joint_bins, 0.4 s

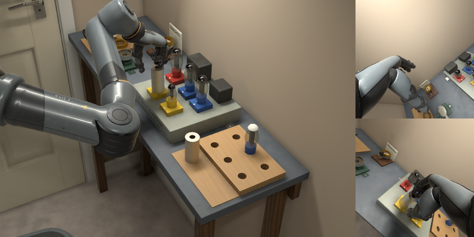R joints 61 43 -58 122 43 -87 68, 533 15 147, -1 0 -100, 96 27 0, 41, tips 16 18 124, 26 75 125, 6 75 125, -13 40 66. L joints 94 81 -57 89 -91 87 -149, 576 231 398, 0 0 -100, -100 0 0, 96, tips 17 13 122, 29 -106 123, 6 -107 125, -18 -107 121. Torso joints 659. Camera 171 -1111 898, 29 72 -63, 93 -37 0

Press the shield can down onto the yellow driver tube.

119 127 119 127 115 136 130 110 128 128 128 128 128 128 128 128 128 128 128 128 128 126 127 125 127 127 127 255 128 128 128 128 128 128 128 128 128 128 128 128 128
